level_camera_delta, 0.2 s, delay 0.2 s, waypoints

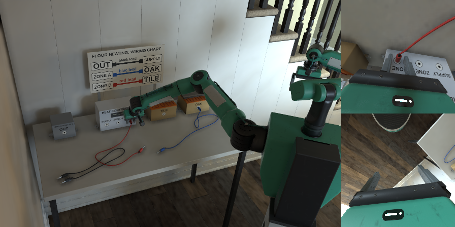R 728 834 1502, 0 100 0, -96 0 28, 110. L -163 1178 1637, -20 87 46, -92 -1 -40, 32. Base. Camera 1226, 3 56 83, 100 -6 0

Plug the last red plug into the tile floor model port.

R500499499500500500500 L506481487500500500500 B500499500
